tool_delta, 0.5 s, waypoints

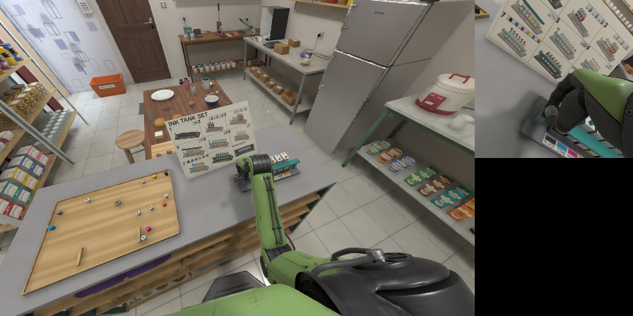R 26 591 419, 5 100 3, -37 -1 93, 17, tips 12 29 124, 23 60 124, 11 62 125, -10 41 59. Base. Camera 683, 0 75 66, 100 0 0

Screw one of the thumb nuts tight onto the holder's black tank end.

R498499500498526542484t510541479i498486494m495477487r500502497 B500500500
